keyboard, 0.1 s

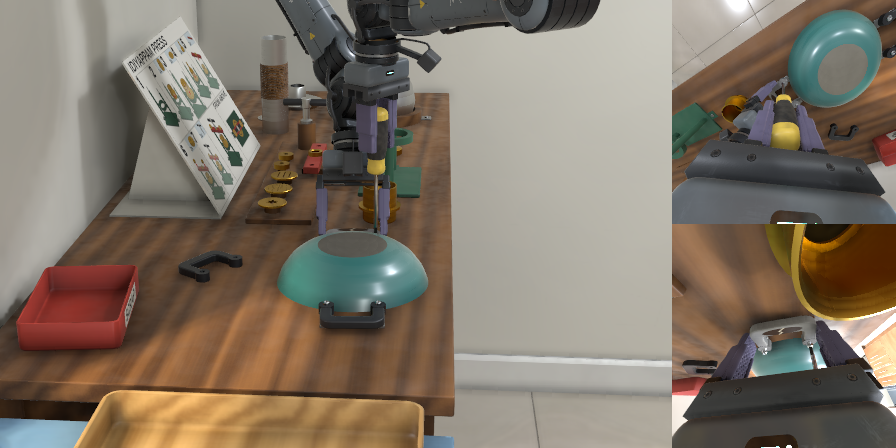R 22 620 1650, -1 87 -50, 100 0 -2, 85. L 58 468 1618, 0 100 -1, -68 -1 -73, 30. Base. Camera 643, 0 35 94, 100 1 0

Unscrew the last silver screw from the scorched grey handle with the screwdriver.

R> x10 L> q11 x30
